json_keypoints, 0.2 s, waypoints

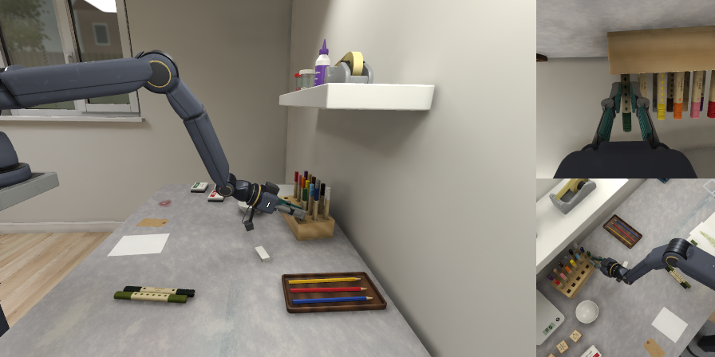R 736 189 84, 90 13 -42, -14 99 1, 15. Camera 598 -451 388, 7 95 -30, 100 -7 2
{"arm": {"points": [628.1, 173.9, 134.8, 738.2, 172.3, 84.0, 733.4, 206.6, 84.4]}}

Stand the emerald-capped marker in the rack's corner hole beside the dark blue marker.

{"arm": {"points": [628.2, 174.3, 132.0, 737.2, 179.5, 81.1, 734.4, 199.5, 81.3]}}
